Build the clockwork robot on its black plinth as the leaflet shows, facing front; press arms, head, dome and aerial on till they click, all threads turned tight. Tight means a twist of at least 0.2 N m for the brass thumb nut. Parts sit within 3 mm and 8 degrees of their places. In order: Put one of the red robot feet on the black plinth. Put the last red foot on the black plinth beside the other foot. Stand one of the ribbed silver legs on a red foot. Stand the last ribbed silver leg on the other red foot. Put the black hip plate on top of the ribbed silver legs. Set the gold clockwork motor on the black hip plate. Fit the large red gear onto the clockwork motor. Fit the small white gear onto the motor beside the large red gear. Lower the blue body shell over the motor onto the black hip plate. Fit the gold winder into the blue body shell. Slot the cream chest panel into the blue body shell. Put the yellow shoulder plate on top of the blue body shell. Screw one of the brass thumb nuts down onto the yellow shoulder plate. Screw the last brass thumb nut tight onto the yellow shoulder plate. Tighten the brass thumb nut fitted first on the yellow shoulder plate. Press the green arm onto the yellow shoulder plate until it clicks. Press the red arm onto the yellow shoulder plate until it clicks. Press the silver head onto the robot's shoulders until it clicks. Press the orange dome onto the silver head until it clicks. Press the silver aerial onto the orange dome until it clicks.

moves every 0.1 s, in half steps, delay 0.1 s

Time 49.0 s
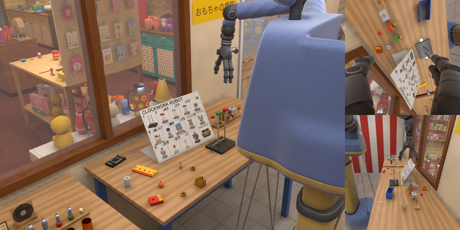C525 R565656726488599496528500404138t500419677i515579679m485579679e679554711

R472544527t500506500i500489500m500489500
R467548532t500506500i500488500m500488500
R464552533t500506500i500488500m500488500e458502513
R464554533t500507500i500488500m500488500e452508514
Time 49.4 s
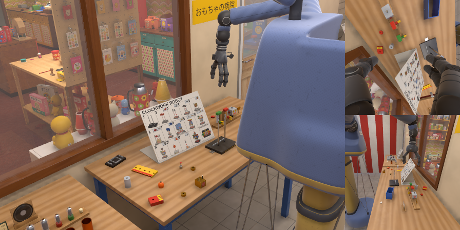C525 R560665732488599496528499404119t500426677i515568678m485568678e672555714

R464554535t500508500i500488500m500488500e458528515
R464556535502502502500t500509500i500488500m500488500e458538515
R464556535t500509500i500488500m500488500e456526513
R462554535t500509500i500488500m500488500
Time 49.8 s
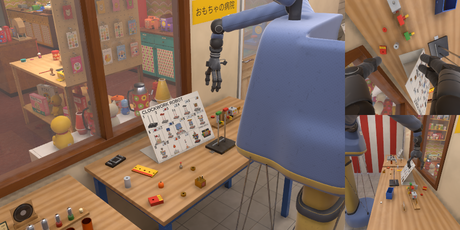C525 R552678740488599495528499404094t500436677i515553678m485553678e661559717

R462554533t500509500i500495500m500495500
R464556533t500510500i500495500m500495500
R466556534t500511500i500496500m500496500
R466556534t500512500
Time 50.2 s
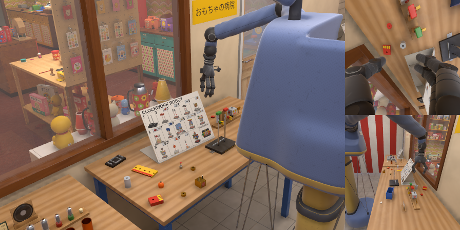C525 R543692750488599496527499404071t500449677i515542678m485542678e645565720

R466558534t500506499i500494499m500494499
R467558532t500502500i500499500m500499500e446528505
R467560530502502502500t500506499i500496499m500496499e446526503
R470560526t500502500i500502500m500502500
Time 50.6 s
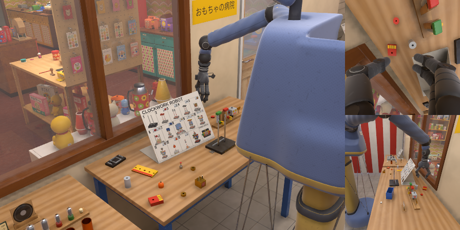C525 R535705758488599496527499404058t500457676i515538678m485538678e632571721

R475556523
R479550520
R482548515
R486542509
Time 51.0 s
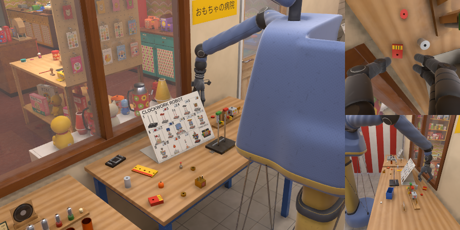C525 R530717764488599496527499404057t500459676i515539678m485539678e623578721

R493536505
R495530503
R498522502
R498514498
